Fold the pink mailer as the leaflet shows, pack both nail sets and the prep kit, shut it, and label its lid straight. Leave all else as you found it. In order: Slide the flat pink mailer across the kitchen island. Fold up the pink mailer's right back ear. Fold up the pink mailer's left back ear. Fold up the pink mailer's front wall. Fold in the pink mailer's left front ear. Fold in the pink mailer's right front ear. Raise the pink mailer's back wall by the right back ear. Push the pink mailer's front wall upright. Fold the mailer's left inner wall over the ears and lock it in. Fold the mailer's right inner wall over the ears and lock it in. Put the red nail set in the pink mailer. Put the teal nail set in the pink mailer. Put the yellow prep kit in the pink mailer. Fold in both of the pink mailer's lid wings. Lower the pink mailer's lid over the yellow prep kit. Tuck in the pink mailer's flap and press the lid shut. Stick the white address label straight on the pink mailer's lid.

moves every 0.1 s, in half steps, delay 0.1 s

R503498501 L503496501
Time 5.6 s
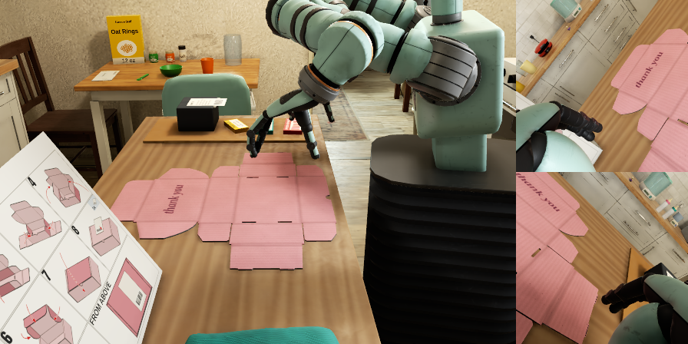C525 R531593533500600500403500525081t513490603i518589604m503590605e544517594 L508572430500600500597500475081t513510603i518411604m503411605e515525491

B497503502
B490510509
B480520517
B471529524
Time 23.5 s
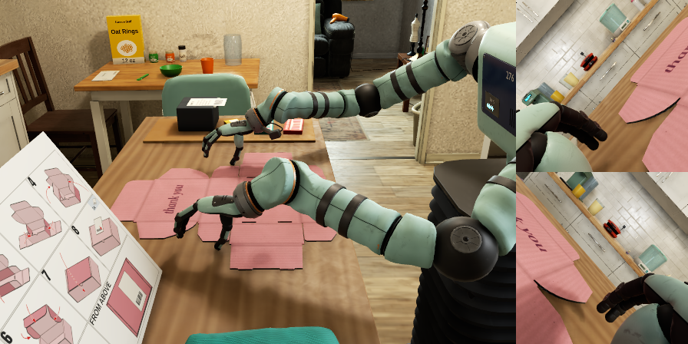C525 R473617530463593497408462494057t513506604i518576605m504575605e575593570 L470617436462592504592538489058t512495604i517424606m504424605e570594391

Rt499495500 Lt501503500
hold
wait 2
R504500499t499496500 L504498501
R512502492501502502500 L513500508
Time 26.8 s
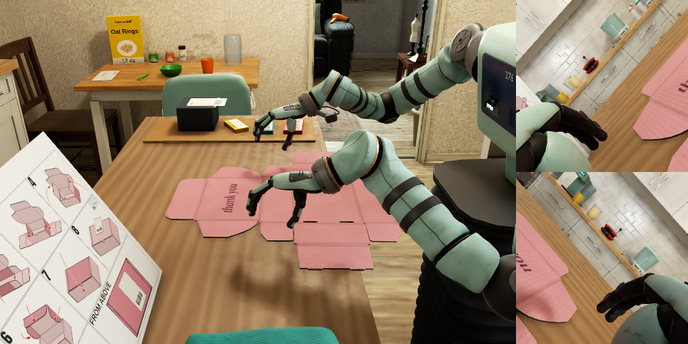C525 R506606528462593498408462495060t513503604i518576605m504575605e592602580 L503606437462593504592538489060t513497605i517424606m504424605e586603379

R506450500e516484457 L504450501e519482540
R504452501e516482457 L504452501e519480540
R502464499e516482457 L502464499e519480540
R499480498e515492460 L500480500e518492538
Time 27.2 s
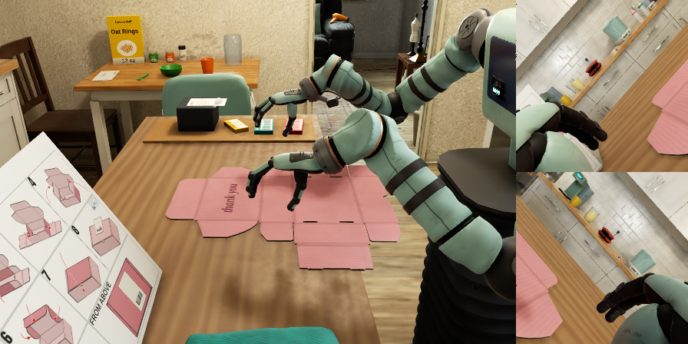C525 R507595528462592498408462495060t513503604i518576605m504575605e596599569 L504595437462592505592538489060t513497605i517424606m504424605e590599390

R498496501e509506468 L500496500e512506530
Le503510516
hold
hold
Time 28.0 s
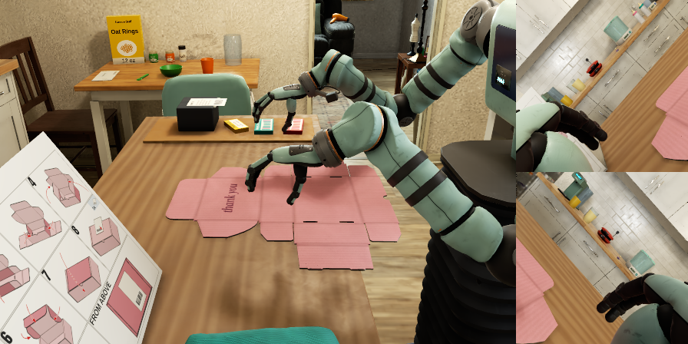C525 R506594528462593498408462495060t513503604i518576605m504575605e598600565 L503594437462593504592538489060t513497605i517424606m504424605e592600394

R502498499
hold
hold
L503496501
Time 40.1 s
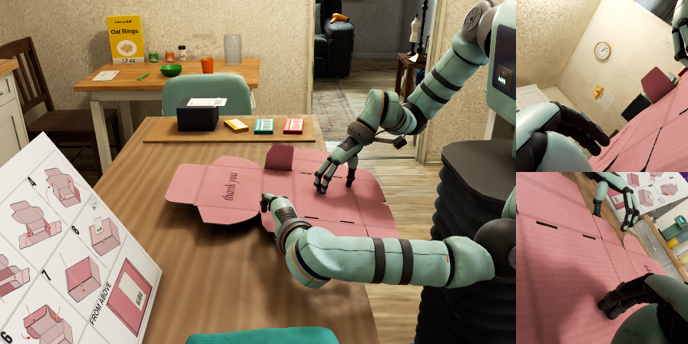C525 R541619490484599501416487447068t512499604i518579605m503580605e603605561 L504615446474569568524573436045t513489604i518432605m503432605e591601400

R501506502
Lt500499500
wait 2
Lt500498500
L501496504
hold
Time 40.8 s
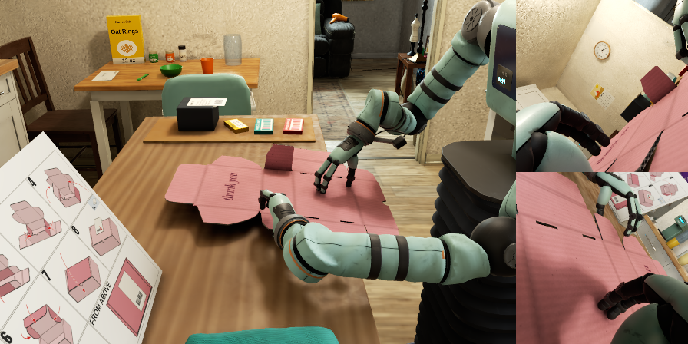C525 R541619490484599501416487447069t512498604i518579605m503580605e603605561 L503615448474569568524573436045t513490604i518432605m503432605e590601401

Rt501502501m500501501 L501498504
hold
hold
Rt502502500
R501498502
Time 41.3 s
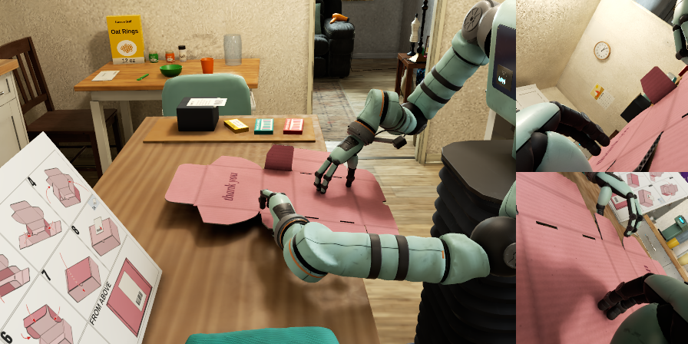C525 R541619490484599501416487447068t512499605i518579605m503579605e603605561 L503615448474569568524573436045t512490604i518432605m503432605e590601401

Lt501498501
L501496502
hold
Rm500500499
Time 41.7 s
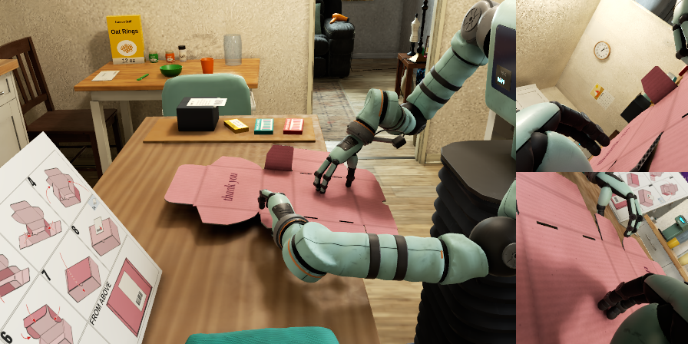C525 R541619490484599501416487447068t514499604i518579605m503580606e603605561 L503615449474569568524573436044t512489605i518432605m503432605e590601401

R503496501t500502500
Lt501499499
Rt500501500
hold
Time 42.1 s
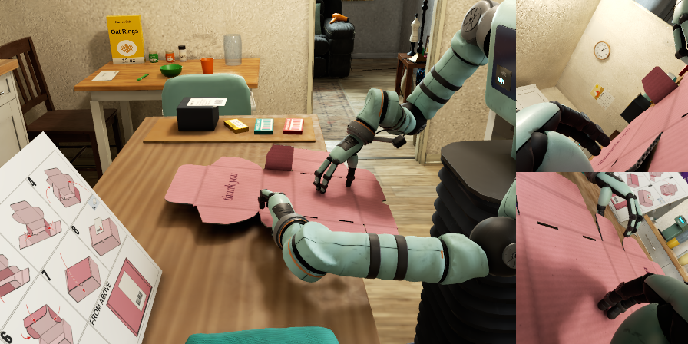C525 R541619490484599501416487447067t514500604i518579605m503580605e603605561 L503615449474569568524573436044t513488605i518432605m503432605e590601401

R502498499500500500500t499498500i500502500m500501500
R500502500499500490500t499497500i500503500m500502500
R499506503498500480500t499496500 L503496501
R499504503498500475500 Lt500501500
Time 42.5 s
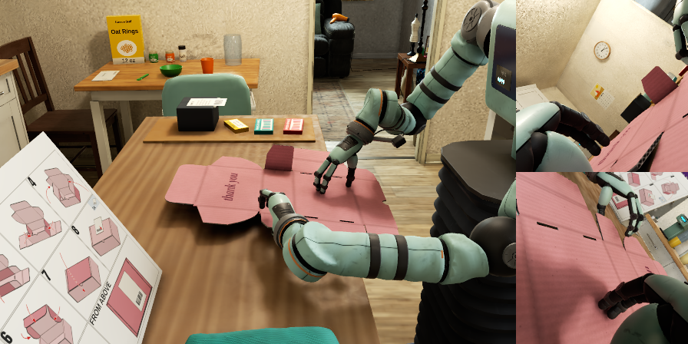C525 R541619490487599501416490447070t513499605i518581605m503581605e603604561 L503615449474569568524573436044t513488604i518432605m503432605e590601401

R499504503500500475500t500497500 L501494502
R499504503499500477500t500497500m500501501 L502486506497502499500
R499504503498500482500t500499500 L503478510493506498500
R501506504500500487500 L502466525489510497500
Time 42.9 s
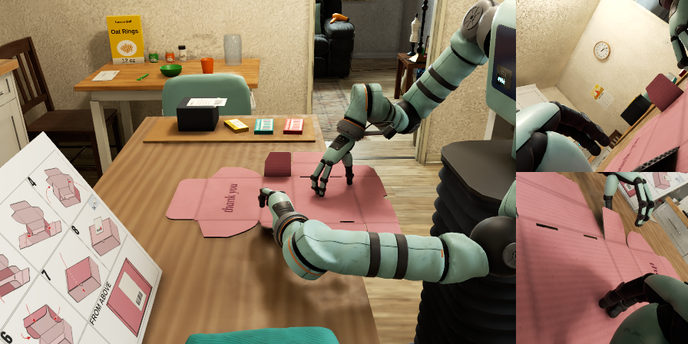C525 R541619490504600500415504447074t513496605i518583605m503582604e598603559 L503614449474569568524572435045t513489604i518432605m503432605e590601401

Rt500501500 L502456539486512496500
L504464553486512496500
Rm501500502 L503478562489512497500
L504496566489512497500t500497501
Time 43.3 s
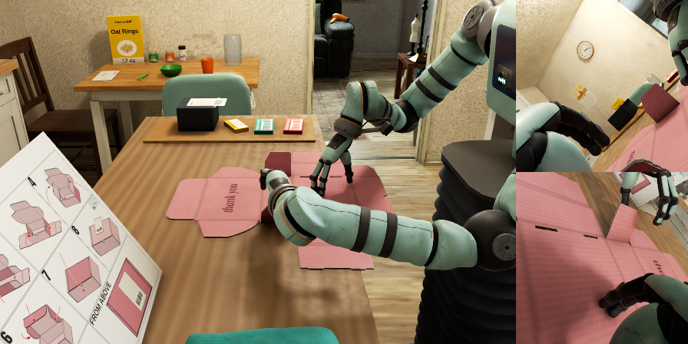C525 R541619490508600499415506447074t513496605i518583605m503582604e597602558 L504607457482576563520565427046t513491604i518432605m503432605e585597401

Rm501500503 L505512563486512496500
L505530555487510498500
L504542545489510499500t501497500
Rm500500502 L502532527493506498500
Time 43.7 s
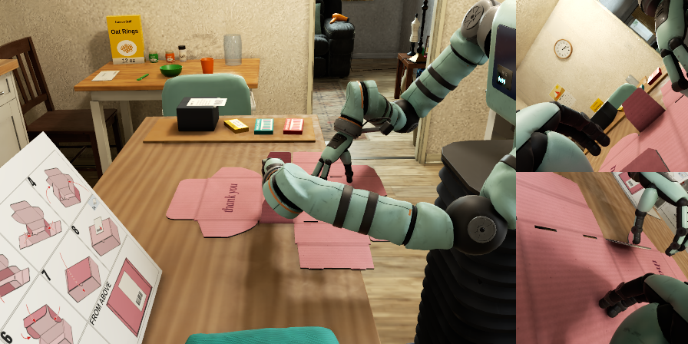C525 R541618491508600499415506447074t513496605i518583605m504582605e597602558 L505612471489583555514556419045t512489605i518432605m503432605e579594409

L501512508
L501492497
Rm500500501 L501476489500500500500
L497454465t500501500
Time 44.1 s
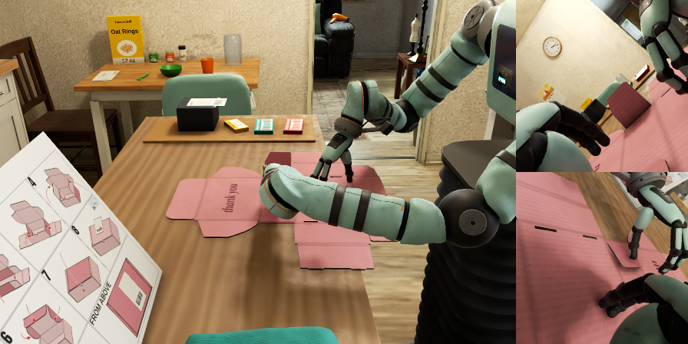C525 R541618491508600499415506447074t513496605i518583605m504582606e597602558 L505614473491584554513554417042t513487605i518432605m503432605e578593409

L496440440t500502499
L496440422
L497448419t500502500
L498468448
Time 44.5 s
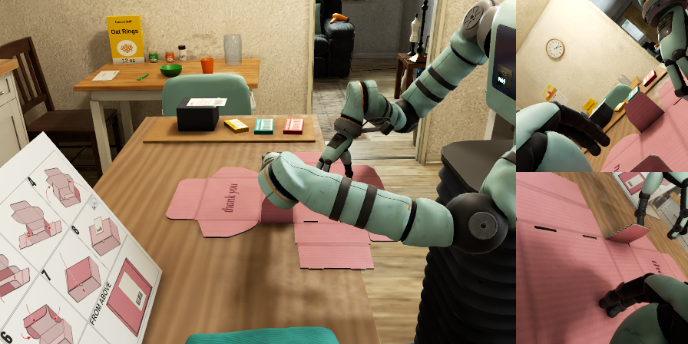C525 R541618491508600499415506447074t513496605i518583605m504582605e597602559 L504603461491584553513554417044t513488604i518432605m503432605e578590400

L498488482
Rm500500501
hold
hold
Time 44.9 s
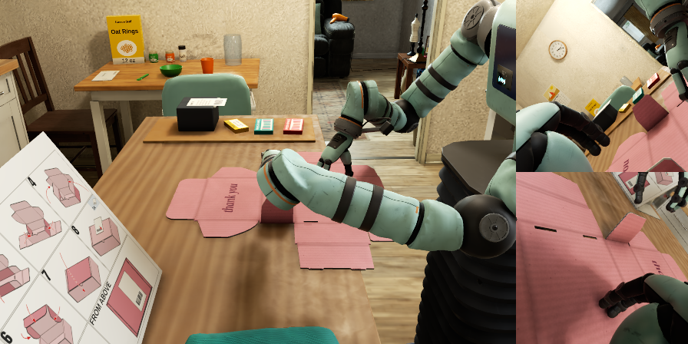C525 R541618491508600499415506447074t513496605i518583605m504582605e597602559 L504599454491584554513555417045t513490605i518432605m503432605e578588396

R503510501
L508496499
R503504501 L544492492
R501500502503496495500m500501501 L582488487
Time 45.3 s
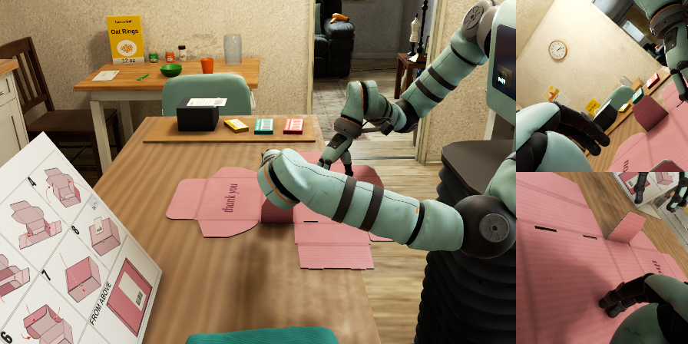C525 R541618490508600499415506447074t513496605i518583605m503582605e597602558 L505599454491584554513555417045t513490605i518432605m503432605e578589396

R496498501501488497500 L601488487503500501500
R492496502499480498500t500498500i500501500m500503500 L603492493507498502500e585546469
R487496504500474500500m500504500 L600504506513494502500e596556491
R483498505499468503500t500498500i500502500m500504500 L600516519520490502500
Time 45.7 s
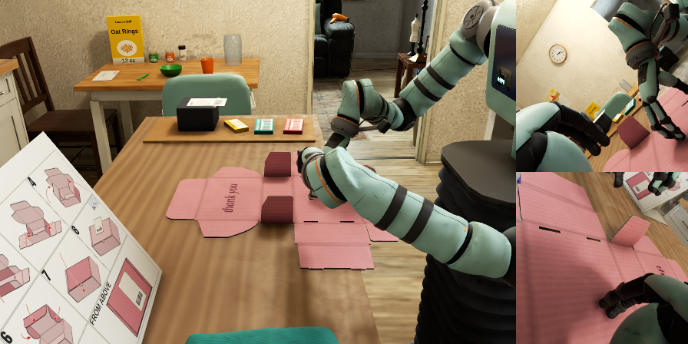C525 R540618491509600500420507440074t513496605i518583605m503582606e595600559 L524597452489583555514556418045t513490605i518432605m503432605e594598387

R483498505497464505500m500501500 L602522522522490503500
R483496505497464505500t500498500i500502500m500502500 L600522525523490505500
R483498505499466503500m500501499 L600524525521488506500
R482498504499466503500t500498499i500502499m500502499 L600524523521488506500e637530555
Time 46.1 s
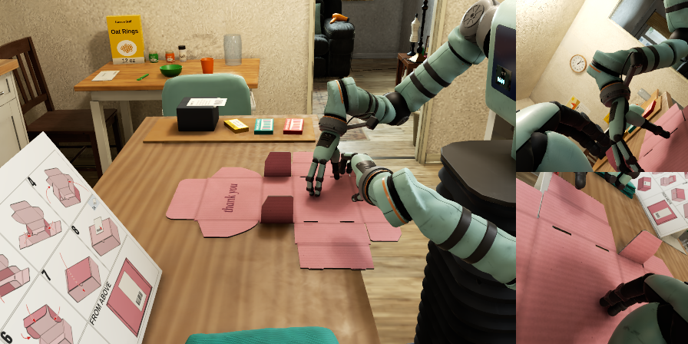C525 R535618492506600501441504419081t513493604i518586605m503586606e590596562 L548602457480572567518570431045t513490605i518432605m503432605e627612393

R482496504497464505500t500499500 L600524523523490505500e638514559
R483496505497464505500t500498500m500502500 L593528523520490504500e628496539
R483498505499466504500i500503499 L567544521516492503500e593488521
R482498504499466504500t500498499i500505498m500502500 L535562518511496503500e549490510
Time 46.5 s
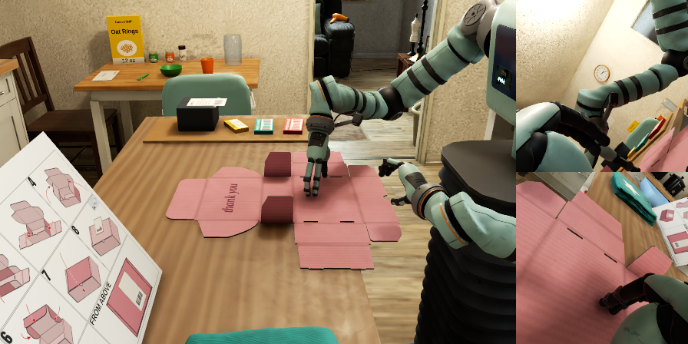C525 R531618492503600501462502408081t513492604i518584606m503587605e587593562 L566607462471561574521579442045t513490605i518432605m503432605e650613402

R482500502499466503500 L502562520e504498501
R482502502499468503500 L480550523e472506492
R490512501499478503500t500499500 L470528524e461510498
R496520501499490503500 L470504524497500499500e462510506
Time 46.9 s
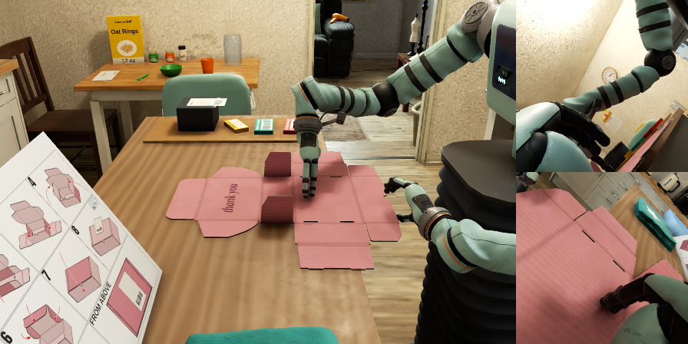C525 R527618493501600500486500401081t513490603i518586605m503589605e583590560 L568619467469557576521582447045t513490605i518432605m503432605e654613403

R501516504501496502500 L481474519493500498500
R503514503 L488450510488500495500t499499500
L482442508481500493500t498497500
R500516500i500504499m501500502 L469442510478500490500
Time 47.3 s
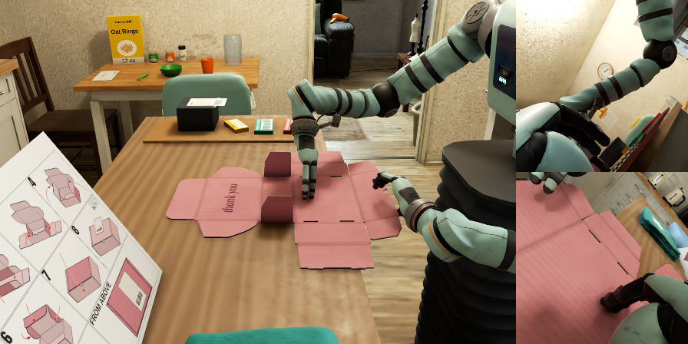C525 R526620493499600498492498400081t512489603i518586605m502590604e583590559 L564616470470561573522579443047t514492605i518432605m503432605e647614401

L455446510476500491500t497495500e412498475
Rt501501501i500505498m501501502 L445454513474500491500e400496488
Rm501501502 L439470513474500489500t497494500e393490494
Rt501502501i501500500m501501502 L434486510474500489500e394484498
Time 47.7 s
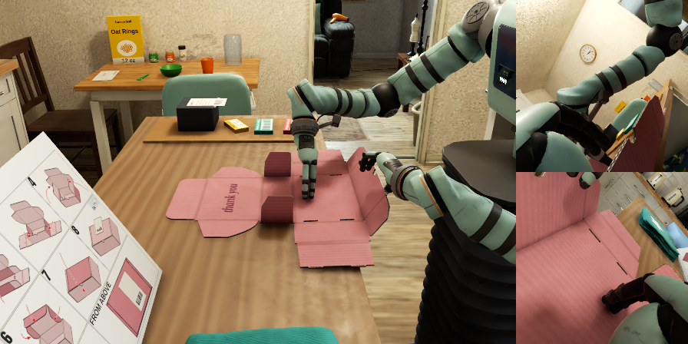C525 R526620493499600497491497400081t512488603i518590604m503589605e583590559 L555606472475575561527566430047t513491604i518432605m503432605e630613395

R503516501i500499501 L432502509474500489500t496493500
Ri500498501 L435514508476500491500t495492499
Rm503500501 L459512504486500496500t494492499
L487502500494500500500t493492499
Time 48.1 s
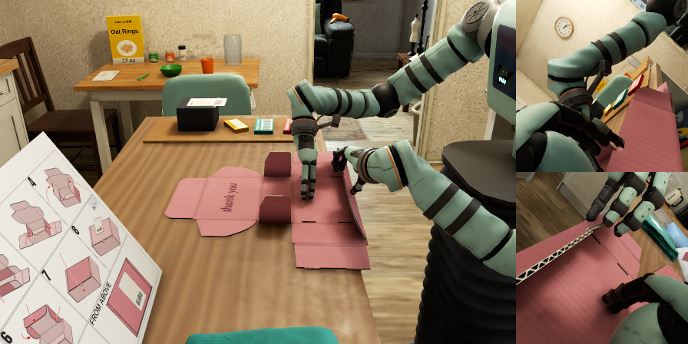C525 R526620493498600497491497400081t513490603i518590604m502590605e583591559 L542607474482587546532549419047t516491605i518432605m503432605e609609395

L518486490
L544476480t494497499
L568488468e558508471
Rm503499501 L578504456t497502500
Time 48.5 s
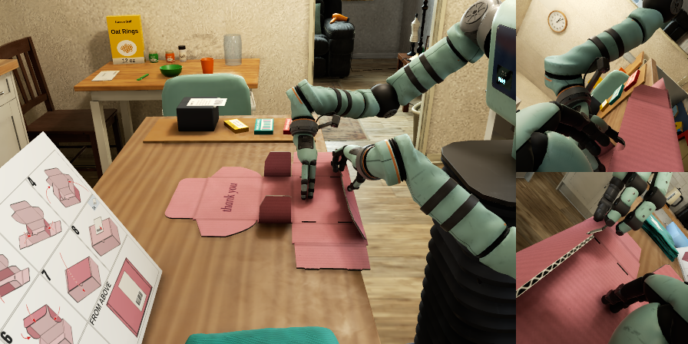C525 R526620493499600497491497400081t513490603i518589604m503590605e583591559 L547605471482588543532547418039t510483604i518432605m503432605e614609391

L567508435t499503501
L548508420t502504501
Rm503498502 L524504444t504504501
hold
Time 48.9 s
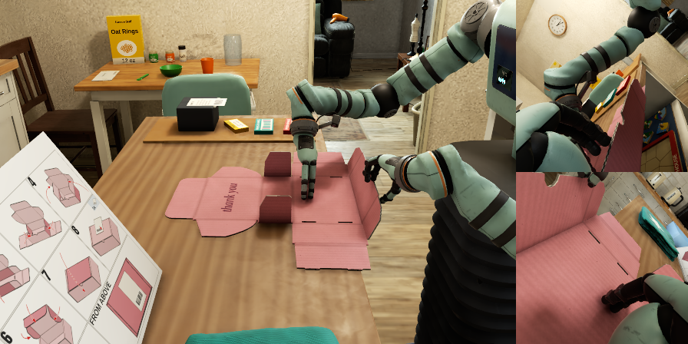C525 R526620493499600497491497400081t513490603i518589604m503590605e583591559 L559607459482588543532547418042t509486604i518432605m503432605e627607382

L501498497t502502500
hold
Rt499500500
hold
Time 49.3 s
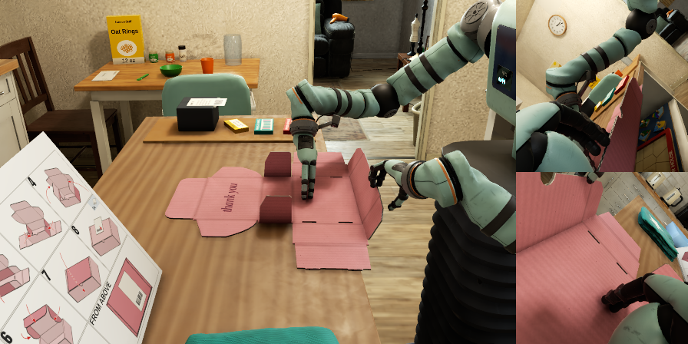C525 R526620493499600497491497400081t513490603i518589604m504590605e583591559 L560607457482588543532547418045t512489605i518432605m503432605e628606380

L501498497
Rm503498501 L501498496
L499498498e504504507
Rm502497501 Le502504508
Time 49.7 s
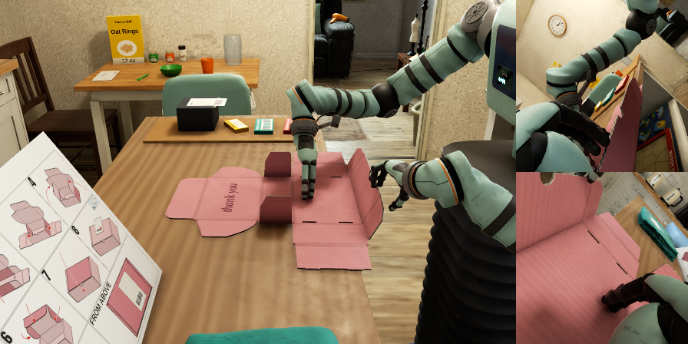C525 R526620493499600497491497400081t513490603i518589604m504590605e583591559 L560607456482588543532547418045t512489605i518432605m503432605e629606379

Rm502497501
Rt498500500
hold
L501492489500492500500
L497482470500476500500
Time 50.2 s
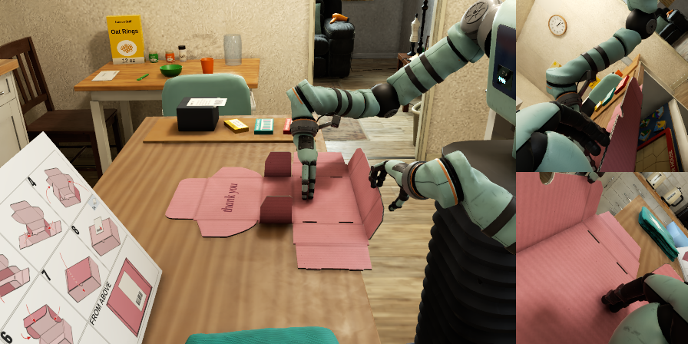C525 R526620493499600497491497400081t513489603i518589604m504590605e583591559 L560607455481588543534547419045t512489605i518432605m503432605e630606380

Rm502497502 L496474455500466500500
L496472453500464500500
L488494462500470500500
L474526477500480500500e523514526
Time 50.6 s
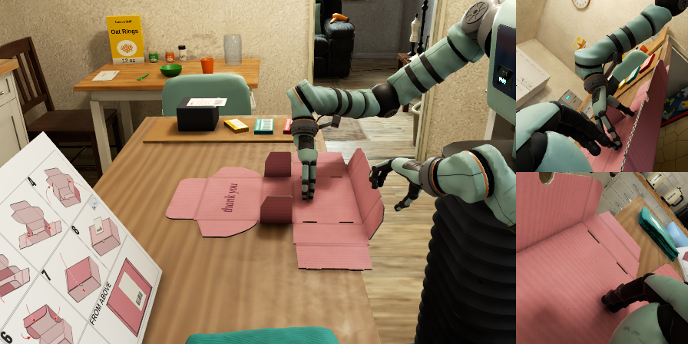C525 R526620493499600497491497400081t513489603i518589604m504590605e583591559 L558602446472588538552547428045t512489605i518432605m503432605e636606379

Rm502496502 L462552491500490500500e506518532
L453564502497498499500e485514526
L449546512496508499500e453506511
L447506519495520497500e417492489
